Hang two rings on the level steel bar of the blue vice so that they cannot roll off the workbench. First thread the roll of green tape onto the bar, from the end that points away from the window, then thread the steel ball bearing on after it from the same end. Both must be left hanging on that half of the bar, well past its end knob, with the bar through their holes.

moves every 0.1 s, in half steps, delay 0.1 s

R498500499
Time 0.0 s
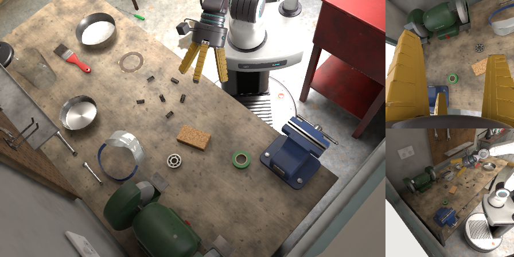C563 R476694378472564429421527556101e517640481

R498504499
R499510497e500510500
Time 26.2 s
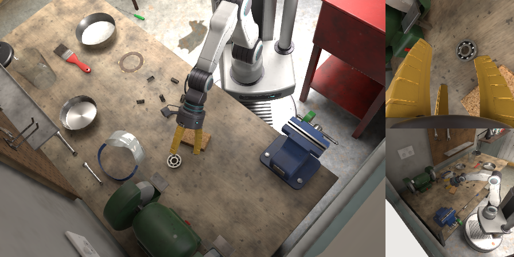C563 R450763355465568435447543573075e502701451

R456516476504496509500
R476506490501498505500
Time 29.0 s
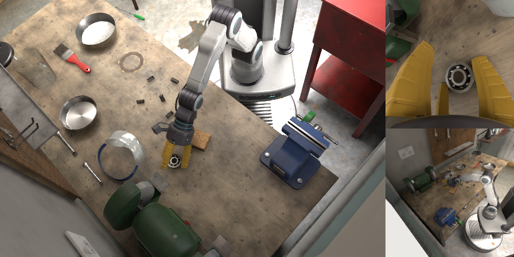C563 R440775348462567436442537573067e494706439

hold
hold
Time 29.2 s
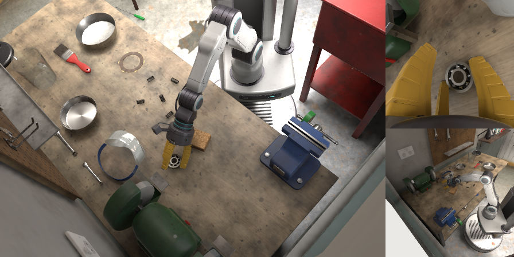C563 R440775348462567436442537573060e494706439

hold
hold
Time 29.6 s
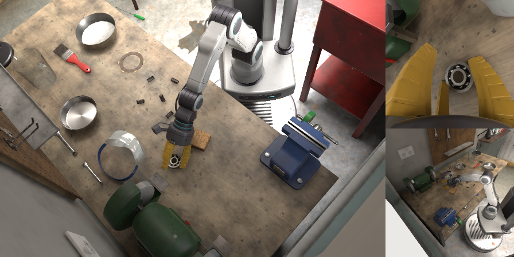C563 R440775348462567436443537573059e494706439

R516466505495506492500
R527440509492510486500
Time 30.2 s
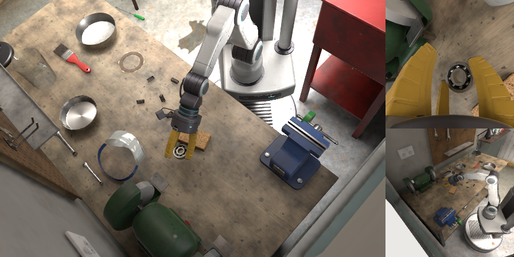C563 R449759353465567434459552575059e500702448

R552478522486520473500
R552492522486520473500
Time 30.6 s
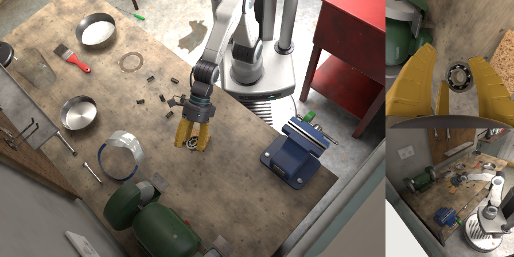C563 R460755358469567433483566573059e506699456

R555498522490518470500
R554500523490518470500
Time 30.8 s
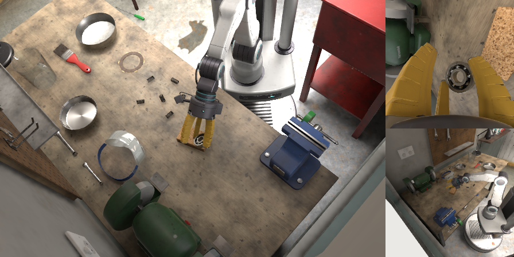C563 R466755360471568432495570571059e508699460

R554500523490518470500
R556500523490518470500
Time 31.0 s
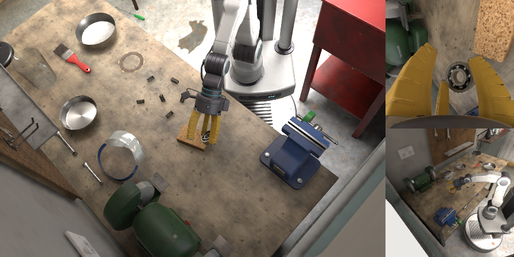C563 R471755363474568431508573568059e510698464

R556502523491518469500
R556504523491518469500
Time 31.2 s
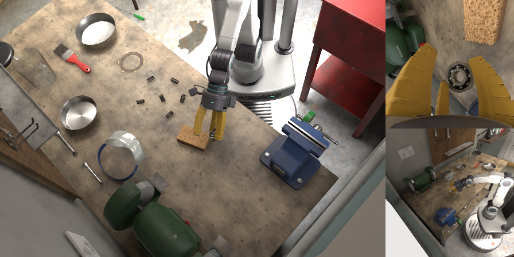C563 R477755366476568430521574564059e512698468

R556506523491518469500
R556506523492516467500
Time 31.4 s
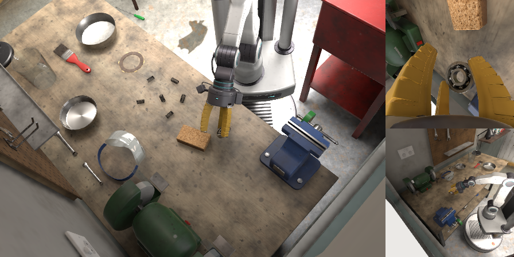C563 R483756369479568430534573560059e513698472

R556508523494516468500
R558510524494516468500
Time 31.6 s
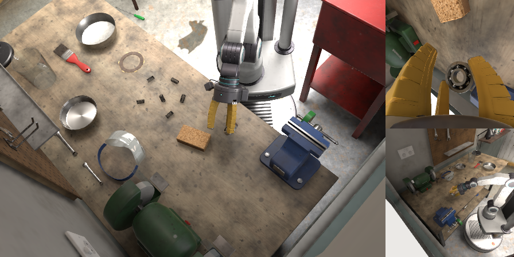C563 R489756371483568429546570555059e514698476

R558512524495516466500
R560512525496516467500
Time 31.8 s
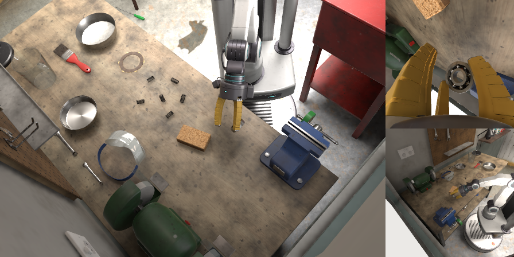C563 R495758374486568428557565550059e514698480

R560514525497514466500
R560516525497514466500
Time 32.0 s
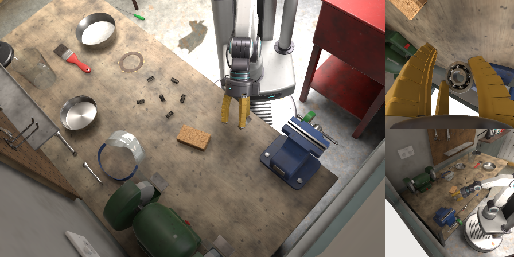C563 R501759377491568428568558546059e515699484

R561518523497514466500
R563516524500512465500
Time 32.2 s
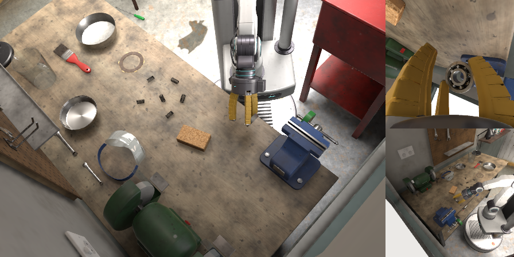C563 R507761380495568427577549541059e514699487

R562516526502512466500
R559516526502512466500
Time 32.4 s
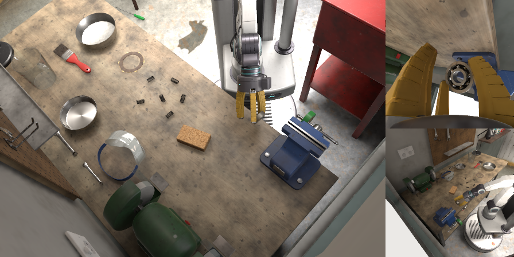C563 R513762383500569427584539537059e513700489

R554516523503510469500
R543510517503508476500
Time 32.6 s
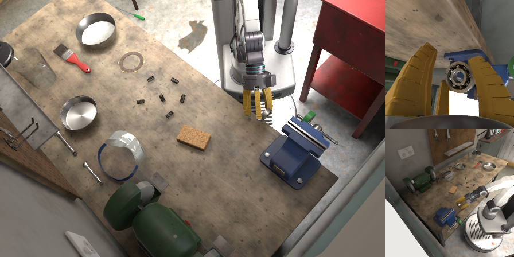C563 R519764386505569428590528533059e512700492

R532508513503504483500
R517504506501502491500
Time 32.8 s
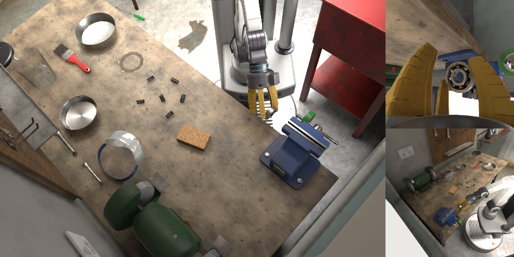C563 R523765388509569428593521531059e510700493

hold
R501500498
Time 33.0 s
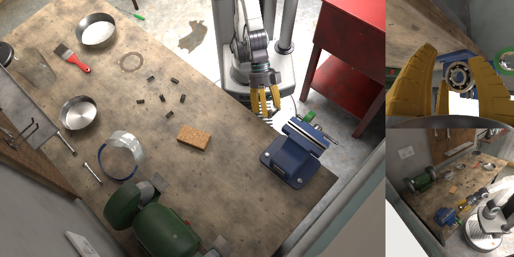C563 R524766388510569428593518531059e510701493

hold
hold
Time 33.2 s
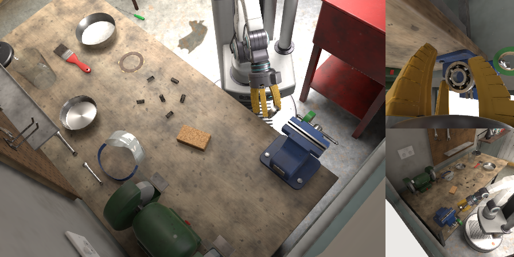C563 R525766388510569428593518531059e510701493

hold
hold
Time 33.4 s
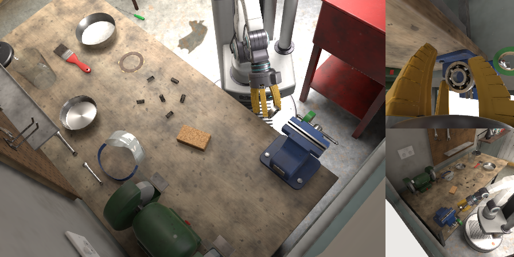C563 R525766388510569428593518531059e510701493

R498500496
hold
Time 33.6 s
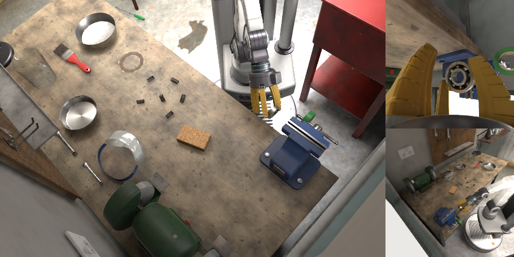C563 R525766388510569428593518531059e510701493

hold
hold
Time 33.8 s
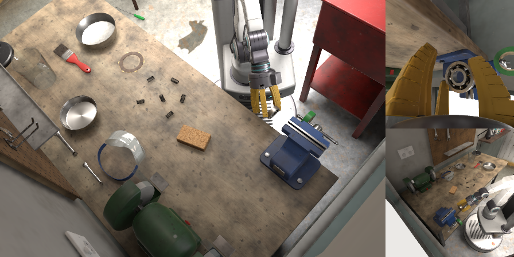C563 R525766388510569428593519531059e510701493

R515508507499496497500
R533518515500494493500
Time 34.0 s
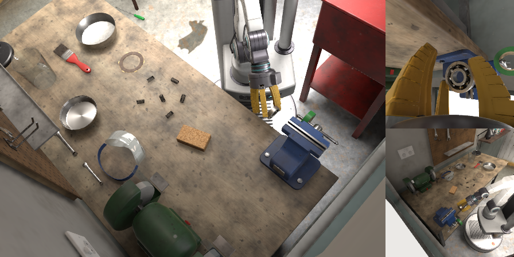C563 R525766388510569428593518531059e510701493

R549524520499490490500
R557528521500488488500
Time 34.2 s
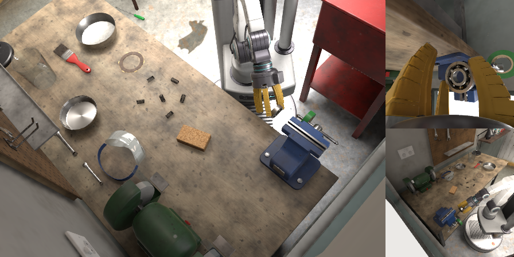C563 R529768390514568428593516533059e509701494

R553524516502490489500
R546518505505494489500
